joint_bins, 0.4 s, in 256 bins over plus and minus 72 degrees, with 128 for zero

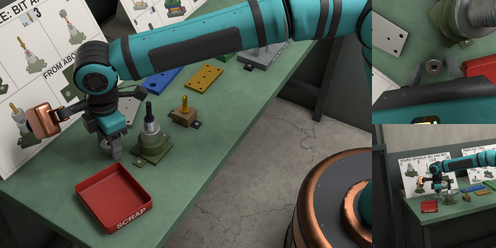R joints 23 19 86 0 75 -30, 782 -307 12, 0 0 -100, -12 99 0, 57. Camera 968 392 779, -34 -62 -70, -88 48 0

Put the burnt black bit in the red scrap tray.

128 124 131 128 120 133 133
